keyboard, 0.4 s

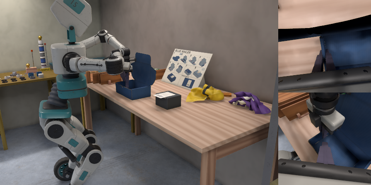R -116 424 1756, 12 77 63, 96 6 -26, 0. L -108 503 1846, 0 100 2, 52 1 -85, 9. Base. Camera 536, -1 29 96, 100 2 0

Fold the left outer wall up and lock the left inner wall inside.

R> a34 f15 w51 i8 q9 l5 L> x1
